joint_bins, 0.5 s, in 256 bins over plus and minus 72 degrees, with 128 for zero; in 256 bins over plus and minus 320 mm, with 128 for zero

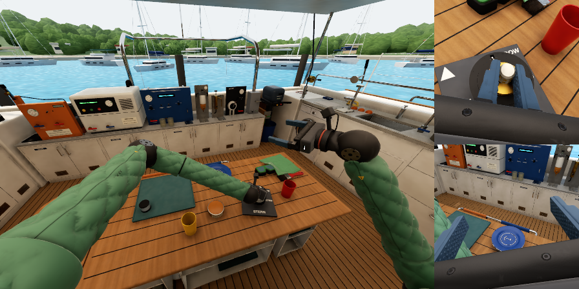R joints 21 43 2 142 -119 61 -4, 630 -239 567, 76 63 -16, 65 -72 25, 110. L joints 81 9 -117 99 11 -51 -84, 737 -256 128, 66 -49 -58, -60 -80 -1, 18. Torso joints 791. Camera 150 -4 812, 84 0 -54, 0 -100 0

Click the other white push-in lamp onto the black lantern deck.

128 128 128 129 128 128 128 255 129 128 128 130 129 127 128 1 128
